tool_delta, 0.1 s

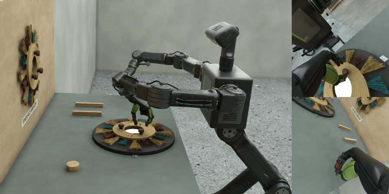R -77 676 2206, -1 100 0, -62 0 -79, 19, tips 15 29 124, 25 63 126, 6 62 125, -10 40 60, -21 41 54. L 17 640 1574, 1 100 -1, -100 1 6, 35, tips 16 -22 124, 23 -72 126, 7 -72 125, -10 -41 65, -22 -39 59. Base. Camera 1580, 2 31 95, 100 -6 0

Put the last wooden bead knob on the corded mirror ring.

R526524470500500478485t502518495i498490497m500492497r500501498l500500499 L521500490500499479500t500500500i501500500m500500500r500500501l501500501 B500500500
